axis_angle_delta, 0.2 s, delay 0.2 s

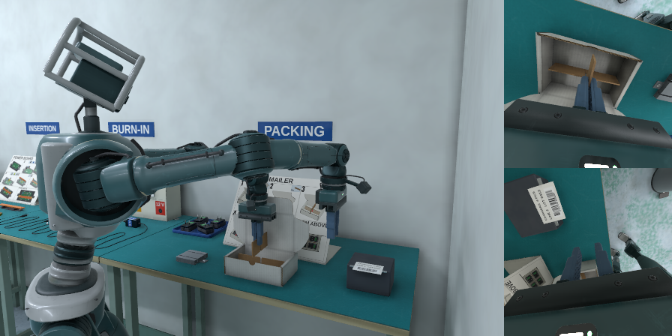R 612 -230 190, 0 0 -100, -75 -66 0, 24. L 487 -6 111, 1 -2 -100, -67 74 -2, 2. Base. Camera 67 -1016 493, 37 92 -14, 93 -37 -1

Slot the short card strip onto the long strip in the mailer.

right position: 0.0 0.0 0.0
left position: 0.3 0.1 -2.1; rotation: 0.79 -0.61 -0.01 0.8; gripper: 0.3
base: 0.0 0.0 0.0
